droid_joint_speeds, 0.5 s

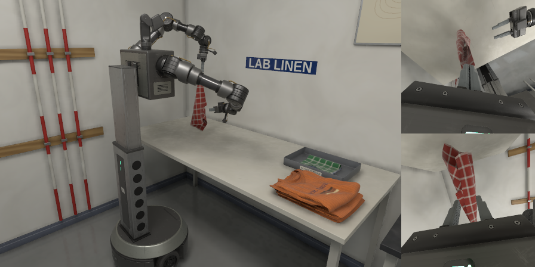R joints 59 51 -91 99 -11 33 51, 487 -127 267, 3 97 -24, -100 4 0, 37. L joints 137 -3 -133 84 -45 58 -39, 521 37 522, -12 -3 -99, -64 -76 10, 1. Torso joints 904. Base. Camera -796 -1552 736, 60 73 -32, 77 -63 1

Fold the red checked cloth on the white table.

[0.05, -0.05, 0.01, -0.03, -0.04, 0.05, 0.03, 0.64, 0.01, -0.07, -0.02, -0.06, -0.08, 0.05, -0.68, 1.00, -0.002, 0.000, 0.000, 0.000]
